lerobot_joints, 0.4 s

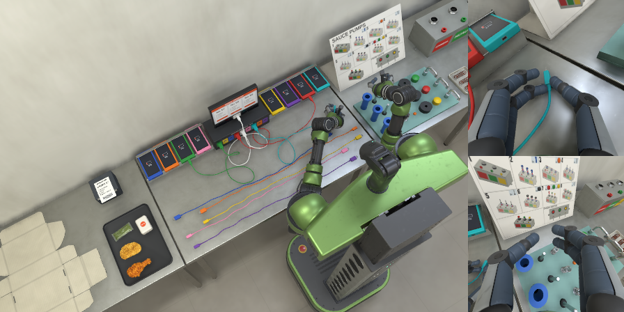R joints 37 19 138 41 -109 81, 525 -473 999, 68 -51 -52, -43 -86 27, 20, tips 0 -19 145, 12 17 146, -12 18 146. L joints -42 28 78 37 -66 51, 595 -304 778, 69 -51 -52, -71 -64 -30, 8, tips 0 14 147, 12 -19 147, -12 -4 140. Torso joints 434. Base. Camera -233 524 2608, 42 -13 -90, -47 -88 -10
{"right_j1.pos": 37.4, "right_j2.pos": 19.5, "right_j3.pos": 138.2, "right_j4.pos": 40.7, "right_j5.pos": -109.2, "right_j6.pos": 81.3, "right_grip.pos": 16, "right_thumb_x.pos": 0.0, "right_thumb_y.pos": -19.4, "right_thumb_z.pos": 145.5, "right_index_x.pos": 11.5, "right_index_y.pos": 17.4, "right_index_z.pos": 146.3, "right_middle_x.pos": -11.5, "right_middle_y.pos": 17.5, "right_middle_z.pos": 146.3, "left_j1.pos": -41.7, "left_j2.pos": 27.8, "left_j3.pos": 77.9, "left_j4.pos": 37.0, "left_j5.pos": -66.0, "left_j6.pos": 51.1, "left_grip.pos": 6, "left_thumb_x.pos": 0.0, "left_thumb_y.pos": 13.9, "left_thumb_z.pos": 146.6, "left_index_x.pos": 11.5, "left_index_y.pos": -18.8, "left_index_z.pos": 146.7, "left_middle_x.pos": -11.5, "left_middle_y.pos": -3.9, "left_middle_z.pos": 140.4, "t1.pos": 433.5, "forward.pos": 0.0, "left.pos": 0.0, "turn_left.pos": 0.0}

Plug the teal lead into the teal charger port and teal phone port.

{"right_j1.pos": 37.4, "right_j2.pos": 19.5, "right_j3.pos": 138.2, "right_j4.pos": 40.7, "right_j5.pos": -109.2, "right_j6.pos": 81.3, "right_grip.pos": 15, "right_thumb_x.pos": 0.0, "right_thumb_y.pos": -20.2, "right_thumb_z.pos": 145.6, "right_index_x.pos": 11.5, "right_index_y.pos": 16.8, "right_index_z.pos": 146.3, "right_middle_x.pos": -11.5, "right_middle_y.pos": 17.4, "right_middle_z.pos": 146.3, "left_j1.pos": -39.3, "left_j2.pos": 31.2, "left_j3.pos": 75.6, "left_j4.pos": 44.0, "left_j5.pos": -70.9, "left_j6.pos": 58.5, "left_grip.pos": 0, "left_thumb_x.pos": 0.0, "left_thumb_y.pos": 0.4, "left_thumb_z.pos": 141.2, "left_index_x.pos": 11.5, "left_index_y.pos": -19.5, "left_index_z.pos": 146.7, "left_middle_x.pos": -11.5, "left_middle_y.pos": 19.6, "left_middle_z.pos": 122.8, "t1.pos": 433.5, "forward.pos": 0.0, "left.pos": -0.1, "turn_left.pos": 0.0}
